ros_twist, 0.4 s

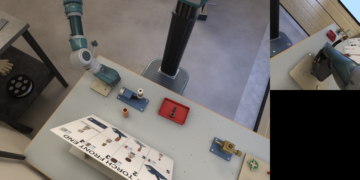R 481 -149 14, -1 0 -100, -28 96 1, 1, tips 17 33 106, 19 55 108, 7 43 74, -10 40 66, -22 39 59. Camera 801 180 863, -36 -21 -91, -50 86 -1

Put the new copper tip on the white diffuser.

twist: {linear: {x: 0.001, y: 0.000, z: 0.023}, angular: {x: 0.00, y: 0.00, z: 0.00}}
gripper: {position: 0.000}
thumb: {thumb_x: 0.003, thumb_y: 0.011, thumb_z: -0.003}
index: {index_x: 0.002, index_y: -0.011, index_z: -0.003}
middle: {middle_x: 0.000, middle_y: 0.000, middle_z: -0.012}
ring: {ring_x: 0.000, ring_y: 0.000, ring_z: -0.011}
little: {little_x: 0.002, little_y: 0.003, little_z: -0.011}
